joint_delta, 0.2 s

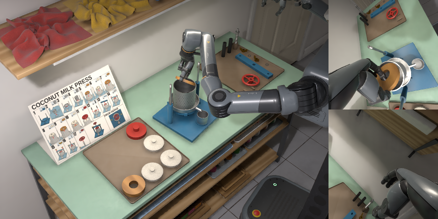R joints -14 62 34 137 58 -70 27, 489 -404 1161, 35 0 -94, 94 0 35, 66, tips 17 5 123, 27 88 125, 6 88 125, -13 40 66. L joints 64 45 -51 90 68 -92 -26, 633 169 1023, 4 57 -82, -28 80 53, 14, tips 16 -23 124, 25 -62 125, 6 -45 64, -14 -42 56. Torso joints 683. Base. Camera -144 1377 2236, 42 -57 -70, -81 -59 0

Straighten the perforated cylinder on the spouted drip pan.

R500500501500500500500501t500499500i500500500m500500500r500500500 L484492487493483519498486t502489498i499511496m500500500r500501501
